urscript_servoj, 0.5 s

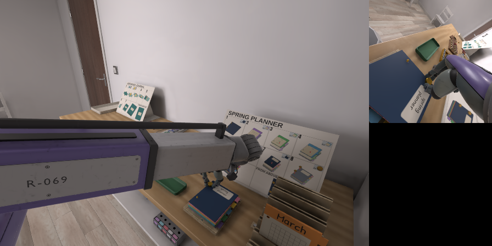R joints 1 78 193 35 -93 -123, 662 89 54, 8 6 -99, -45 89 1, 13, tips 15 34 121, 23 60 122, 6 62 123, -8 28 66, -17 31 57. Torso joints 693. Base. Camera 321 -305 517, 46 80 -38, 87 -49 1
servoj([0.0234, 1.3619, 0.193, 0.6171, -1.6229, -2.1470])
rq_move(220)
set_thumb([0.015, 0.034, 0.121])
set_index([0.023, 0.060, 0.122])
set_middle([0.006, 0.062, 0.123])
set_ring([-0.008, 0.028, 0.066])
set_little([-0.017, 0.031, 0.057])
set_torso([0.693])
set_base([0.000, 0.000, 0.0000])

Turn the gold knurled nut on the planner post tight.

servoj([-0.0102, 1.3115, 0.072, 0.5841, -0.8687, -1.1911])
rq_move(255)
set_thumb([0.017, 0.049, 0.115])
set_index([0.022, 0.054, 0.120])
set_middle([0.005, 0.053, 0.119])
set_ring([-0.008, 0.029, 0.063])
set_little([-0.016, 0.031, 0.057])
set_base([0.000, 0.000, -0.0001])
